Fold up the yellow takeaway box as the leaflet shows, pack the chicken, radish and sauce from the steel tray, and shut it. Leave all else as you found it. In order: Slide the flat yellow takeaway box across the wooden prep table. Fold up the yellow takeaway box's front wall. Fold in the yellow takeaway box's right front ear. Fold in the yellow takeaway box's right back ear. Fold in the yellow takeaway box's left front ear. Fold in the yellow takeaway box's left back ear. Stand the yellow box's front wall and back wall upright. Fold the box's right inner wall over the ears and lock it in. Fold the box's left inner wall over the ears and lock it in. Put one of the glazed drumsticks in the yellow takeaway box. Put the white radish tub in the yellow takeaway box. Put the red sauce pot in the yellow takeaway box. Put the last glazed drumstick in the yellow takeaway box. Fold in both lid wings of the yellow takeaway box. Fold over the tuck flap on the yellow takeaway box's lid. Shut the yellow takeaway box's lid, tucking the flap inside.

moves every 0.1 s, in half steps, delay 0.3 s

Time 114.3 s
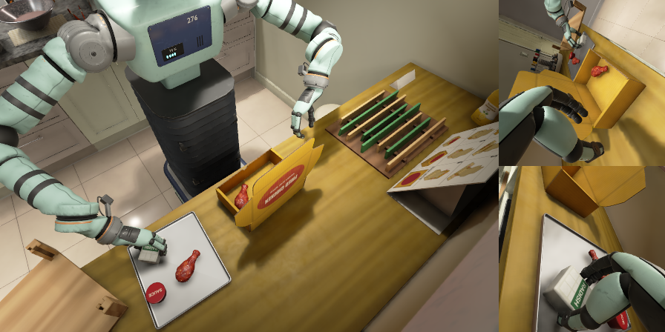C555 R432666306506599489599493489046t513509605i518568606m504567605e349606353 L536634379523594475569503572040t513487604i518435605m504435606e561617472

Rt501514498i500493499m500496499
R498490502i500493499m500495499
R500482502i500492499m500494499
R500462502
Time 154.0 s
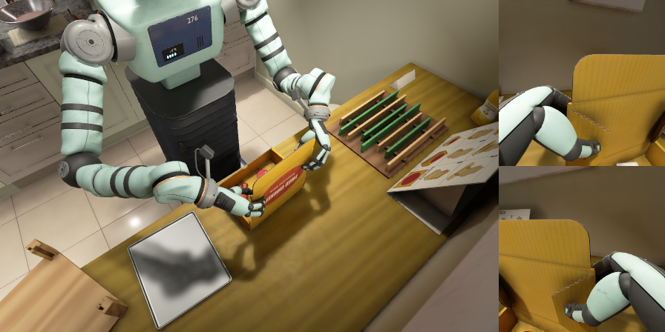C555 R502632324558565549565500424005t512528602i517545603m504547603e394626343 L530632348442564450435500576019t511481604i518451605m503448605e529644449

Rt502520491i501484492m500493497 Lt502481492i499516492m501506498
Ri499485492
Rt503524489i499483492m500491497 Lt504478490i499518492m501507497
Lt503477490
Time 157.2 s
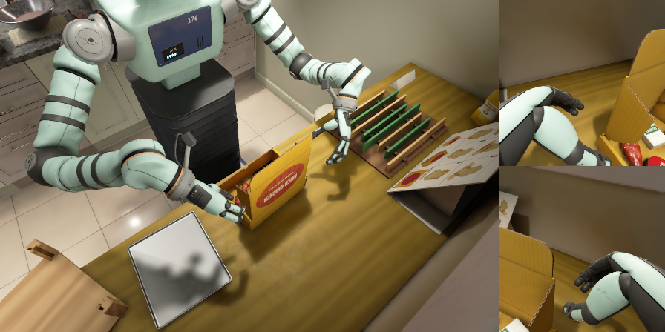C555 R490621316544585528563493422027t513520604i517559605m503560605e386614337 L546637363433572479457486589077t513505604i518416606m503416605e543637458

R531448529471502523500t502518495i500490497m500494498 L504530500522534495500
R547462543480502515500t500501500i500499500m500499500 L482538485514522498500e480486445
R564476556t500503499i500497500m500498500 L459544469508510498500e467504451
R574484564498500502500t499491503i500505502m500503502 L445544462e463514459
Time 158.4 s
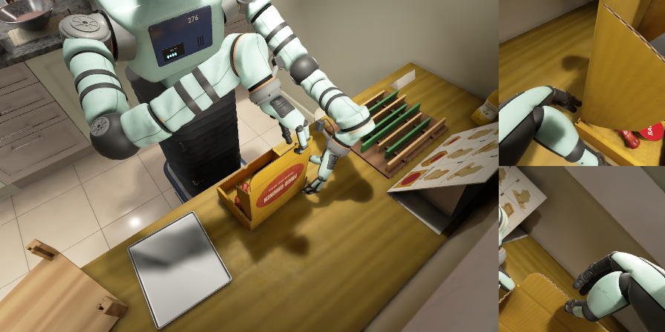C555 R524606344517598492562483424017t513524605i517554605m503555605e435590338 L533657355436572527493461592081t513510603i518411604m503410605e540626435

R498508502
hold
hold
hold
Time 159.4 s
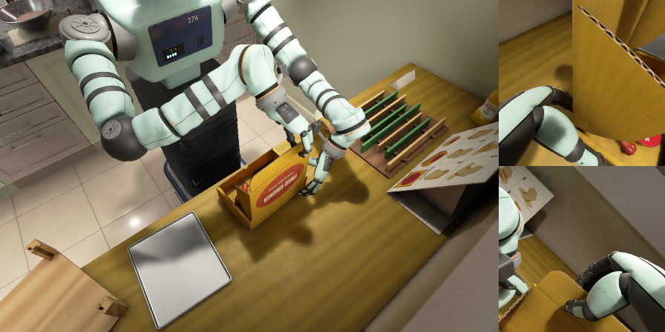C555 R525611345518598492563483424017t513524605i517554605m503555605e436594339 L532657354436572526493461592081t513510603i518411604m503410605e540626435

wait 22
Rt500505500i500496500m500496500 L498496504
R500498504t500506500i500495500m500495500 L496496506
R500500504t500506500i500494500m500494500 L496498508
R498500502t500506500i500494500m500494500 L496498508
Rt500506500i500494500m500494500
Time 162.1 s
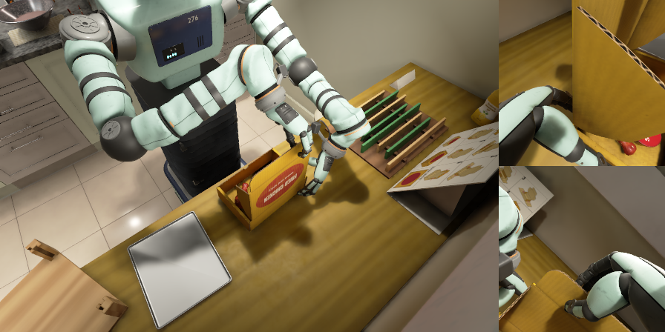C555 R525611345518598492563483424013t513526605i517552606m503553606e436594339 L532657355436573526493461592081t513510603i518411604m503410605e540627435

R498500500t500506500i500494500m500494500
Rt500504499i500496499m500498499
R498500502498500500500t501512495i500492496m500497497
R496502504492500494500t502520491i499488494m501494496
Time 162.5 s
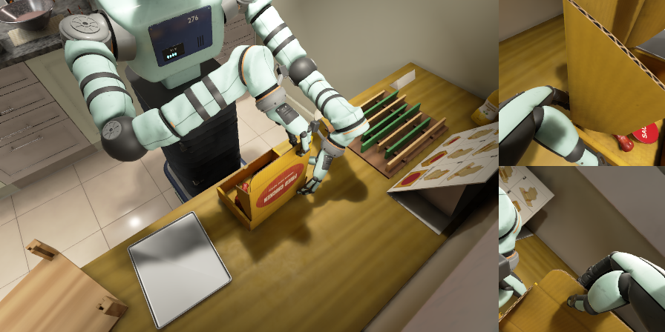C555 R525612345518598492563483424001t513532605i517546606m503546606e435594339 L532657356436573526493461592081t513510603i518411604m503410605e540627436

R494502506484500486500t503521489i499487493m501493496
R492502506473500477500t502520490i499485493
R492504508465500471500t502519491m500492496
R492504510461500469500
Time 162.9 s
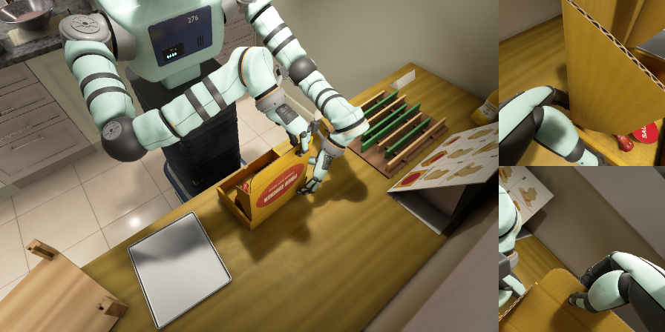C555 R525612345521597488562477425000t513535604i517545605m504545605e434596339 L532657356436572526493461592081t513510603i518411604m503410605e540627436

R490508510461500467500
R490510510461500467500
R490514510461500469500e484528502
R490518510461500467500e488524504
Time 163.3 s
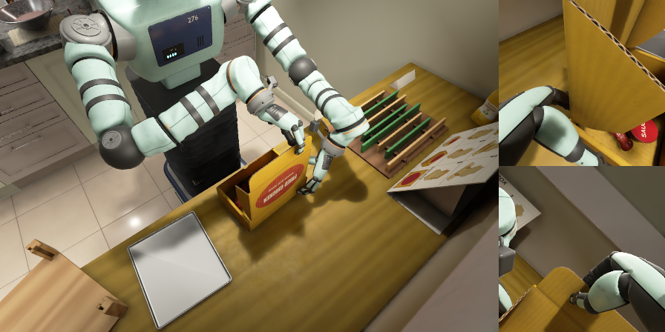C555 R524613346541584464554446435000t512535604i514545605m503545605e430603339 L532657356436573526493461592081t513510603i518411604m503410605e540627436

R490522510459500467500e490528508
R490528510459500469500e494532512
R492536510461500467500e498536514
R494542506461498467500t503517493e503538520
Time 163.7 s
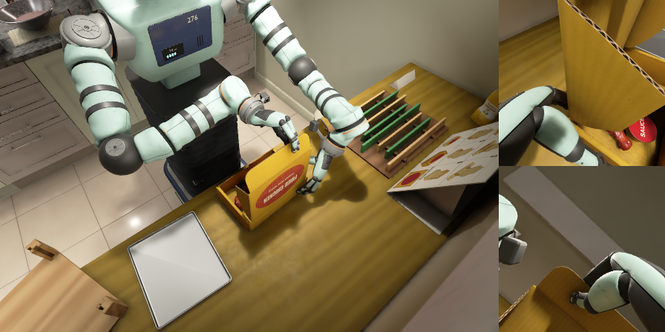C555 R522614348558558442536418455000t512536603i514546605m503545605e427610340 L531657356436573526493461592081t513510603i518411604m503410605e540627436

R496548502463498471500t503515493i502481492m501489495e507538524
R500542500471500477500e511532524
R502532498479500483500
R504518500490498490500t501517492i498484493
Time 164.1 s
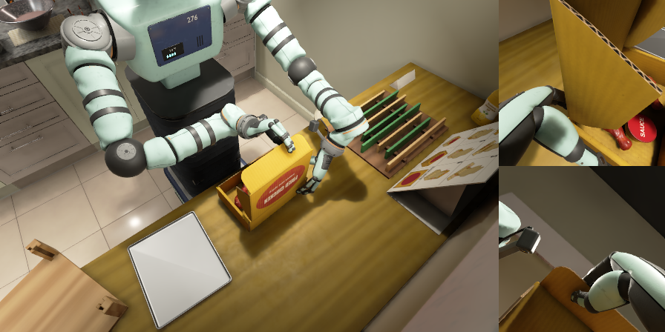C555 R521620349568522430514402483000t512538603i514547606m503547606e427617344 L531657356436573526493461592081t513510603i518411604m503410605e540627436

L500496502
R502506502500500502500
hold
hold
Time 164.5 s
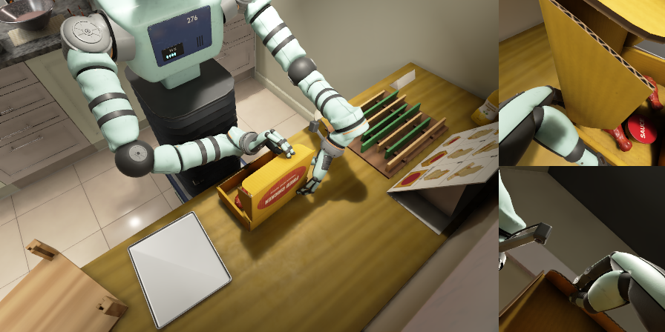C555 R521624349570504429502400497000t513535604i519545606m505547606e429620347 L531657356436573526493461592081t513510603i518411604m503410605e540627436

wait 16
Rt502518492i498484492
hold
hold
hold
hold
hold
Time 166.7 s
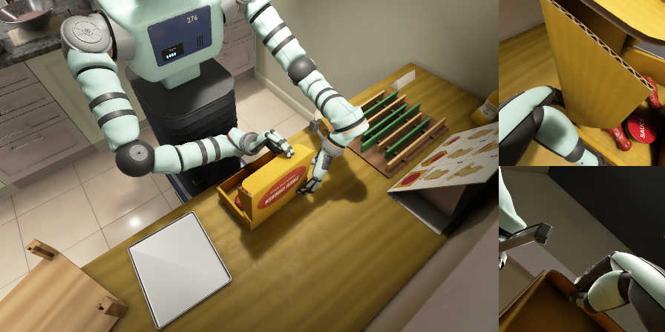C555 R521624349570504428502400497000t513535604i518545605m505547606e429620347 L531657356436573526493461592081t513510603i518411604m503410605e540627436

R502504500504500504500t502517493i499484493
R500498500508500508500t501508497i499492497m500495498
R498490500514500512500t500500499i501500500m500499500
R498478500523500517500t500499500i502501500m500501500
R496466502531500523500t500499500i501502500m500502500
R492456508531500523500t500498500i500502500m500502500e491470480
R486454514527500521500t500497500i500503500m500503500e496472484
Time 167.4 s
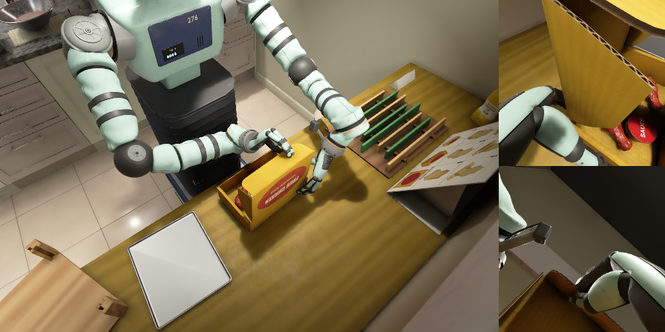C555 R521623349569513429509401490001t513534604i517547606m505547606e427618345 L532657356436572526493461592081t513510603i518411604m503410605e540627436

R483452521523498517500t500491500i500508499m500508499
R481450523518498513500t500485500i500513499m499512499
R492452506523500517500t500484501i500514500m499513500
R510454488531500525500e514472492
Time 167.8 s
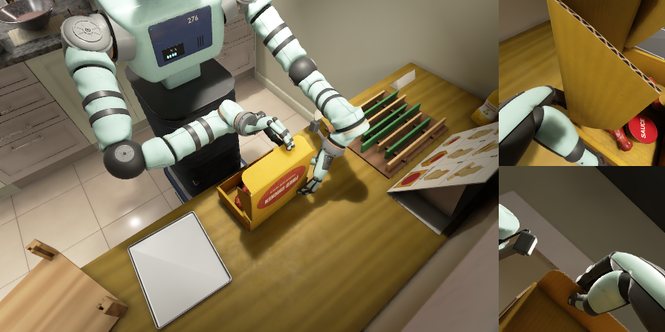C555 R519615351564540435525408469006t513531604i517550606m505550606e425613341 L532657356436573526493461592081t513510603i518411604m503410605e540627436

R523460473539500529500t500494500e522460491
R527470465543500533500e524458493
R527488465545498533500e522462495
R527506465547498533500e520466497
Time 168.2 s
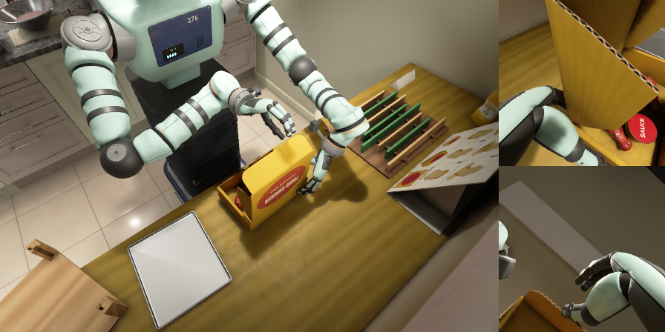C555 R519606351556563446540422451035t513515605i517564605m504564605e428608340 L531657356436573526493461592081t513510603i518411604m503410605e540627436

R523514467547498533500
R519518473547498533500
R510520486545500533500
R502518496543500533500
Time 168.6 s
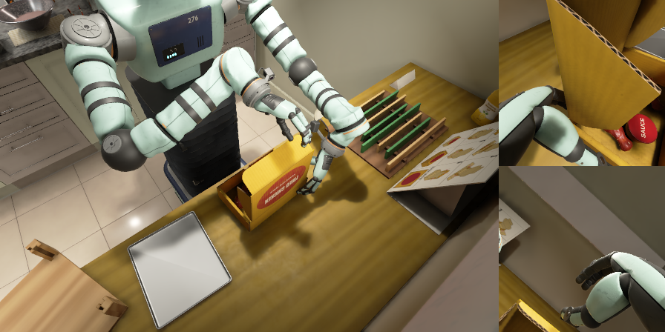C555 R525605344540587469555451432037t513514604i517565606m504564605e432602339 L532657356436573526493461592081t513510603i518411604m503410605e540627436

R500514500535500527500
R498510502525500519500
R496504502512500510500
hold
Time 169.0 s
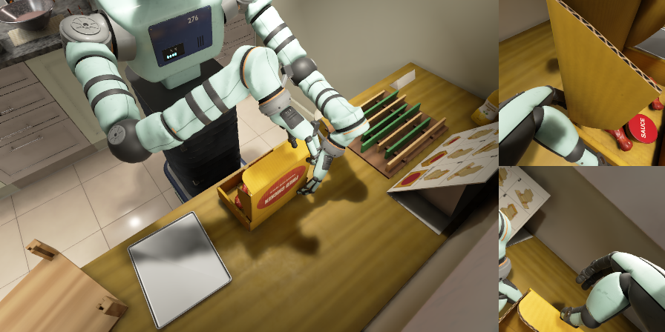C555 R527610341516599503563492422037t513514604i517565606m504564605e438596341 L532657356436573526493461592081t513510603i518411604m503410605e540627436

hold
hold
hold
hold
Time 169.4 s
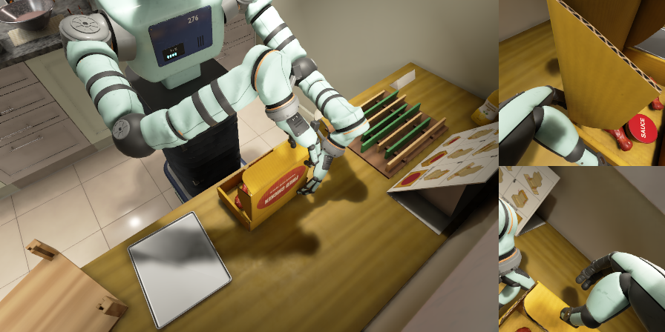C555 R526612342507599514563507422037t513514604i517565606m504564605e440594342 L532657356436573526493461592081t513510603i518411604m503410605e540627436

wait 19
R494504508
R490510514500498500500
R483514523
R475516531
R471518535
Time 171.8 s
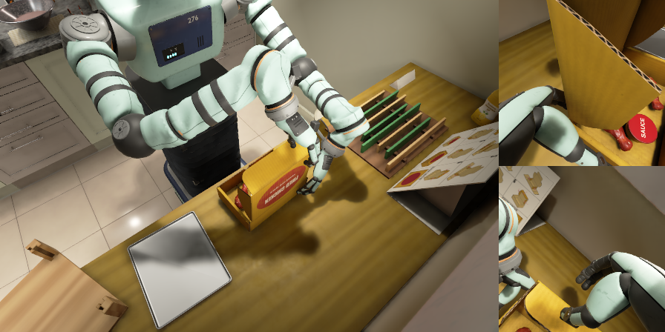C555 R526613343507599514563507423037t513514604i517565606m504564605e439596342 L532657356436572526493461592081t513510603i518411604m503410605e540627436

R469522535t500499500
R471524533
R475528531
R477530529498500498500
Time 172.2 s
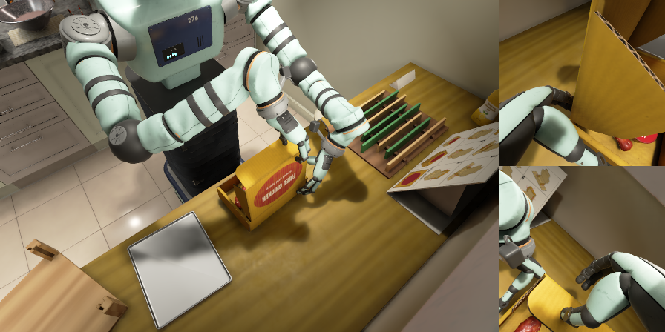C555 R521617349507599514563506423037t513514604i517565606m504564605e435599340 L532657356436572526493461592081t513510603i518411604m503410605e540627436

R477534527494500496500
R479536525486500490500
R481538523477500483500t499499501
R483542521473500479500
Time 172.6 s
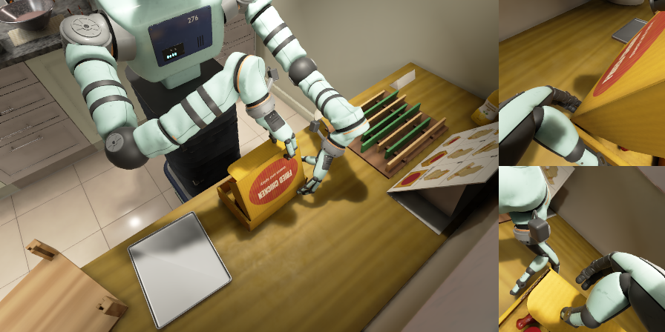C555 R516624356508599512563505423037t513514604i517565606m504564605e431604340 L532657356436572526493461592081t513510603i518411604m503410605e540627436

R483544519473500479500
R485546518473500479500
R486546516473500479500t499504500
R490536512479500483500t499505499
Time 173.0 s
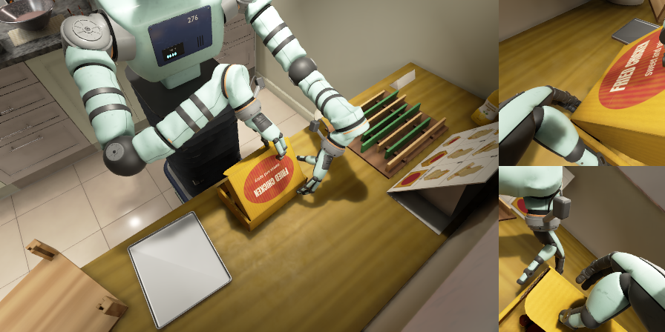C555 R512633360521598496562484424041t513511605i517565606m504564605e426614342 L531657356436573526493461592081t513510603i517410604m503410605e540627436

R494526506486500486500t499506499 Li501503501
R498514502490500492500t499507499
Rt499507499 Li501504502m500501500
R500500498t500508500 Li501505502
